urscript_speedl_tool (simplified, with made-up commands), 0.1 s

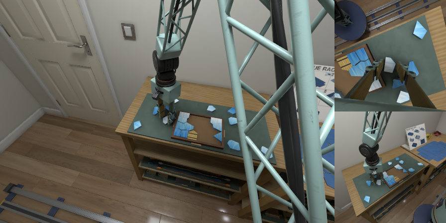R -7 630 545, 0 100 0, -71 0 70, 53. Camera 674, 0 73 68, 100 0 0

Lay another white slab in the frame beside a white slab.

speedl(in_tool([0.000, 0.000, 0.000, 0.00, 0.00, 0.00]), a=5)
rq_move(203)
